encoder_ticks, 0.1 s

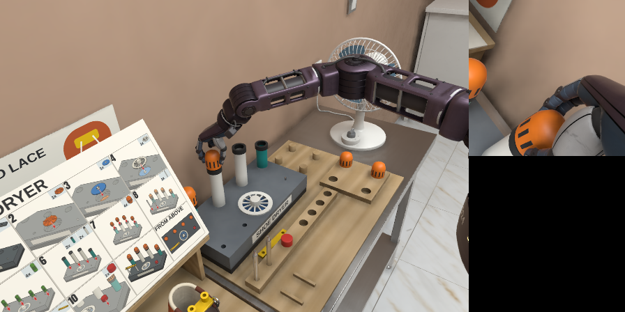R joints 95 38 -101 70 73 -54 45, 666 -209 237, -1 3 -100, 100 -7 -1, 35, tips 13 17 104, 20 64 105, 5 64 105, -8 35 47, -18 35 43. Torso joints 714. Base. Camera 322 514 794, 30 -77 -57, -95 -31 -8
3126,2476,898,2839,2876,1429,2558,35,13,17,104,20,64,105,5,64,105,-8,35,47,-18,35,43,714,0,0,2048

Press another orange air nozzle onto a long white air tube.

3126,2476,898,2839,2875,1429,2558,20,16,47,93,18,48,101,5,48,100,-8,35,47,-18,35,43,714,0,0,2048
